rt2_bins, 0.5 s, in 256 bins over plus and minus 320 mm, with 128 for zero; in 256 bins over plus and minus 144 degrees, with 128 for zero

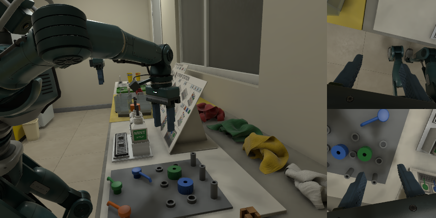R 464 -293 168, 1 -1 -100, -29 96 -1, 56. L 344 286 252, 1 0 -100, -18 -98 0, 65. Base. Camera 241 -903 392, 33 91 -26, 93 -36 -5

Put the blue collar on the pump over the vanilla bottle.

0 130 85 100 128 129 152 126 128 128 128 128 128 128 104 128 128 128
